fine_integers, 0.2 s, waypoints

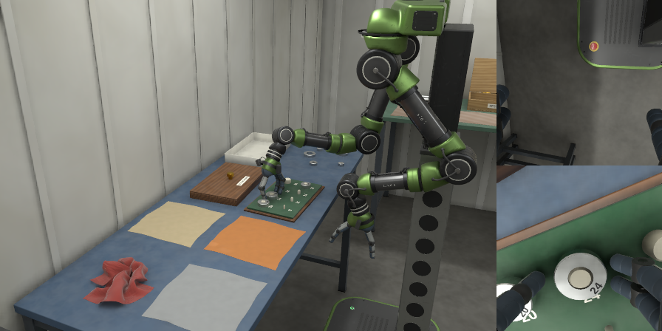R 471 94 893, -1 -2 -100, -34 -94 3, 62, tips 0 -42 146, 12 38 146, -12 37 146. L 116 212 803, 19 -6 -98, -98 7 -20, 126, tips 0 75 145, 12 -74 147, -12 -74 147. Base. Camera -122 1648 1690, 38 -85 -38, -91 -40 -1
47095,9435,89346,30681,-5446,-74,6213,0,-4171,14553,1151,3756,14620,-1152,3748,14625,11648,21240,80348,-20555,22284,-2713,12610,0,7518,14543,1151,-7408,14653,-1151,-7408,14653,0,0,0

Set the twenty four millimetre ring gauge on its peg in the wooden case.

47094,9359,89898,30653,-5441,-88,6110,0,-3989,14563,1152,3832,14623,-1151,3786,14629,11677,21261,80344,-20552,22283,-2698,12610,0,7518,14543,1152,-7410,14652,-1151,-7410,14652,1,20,0
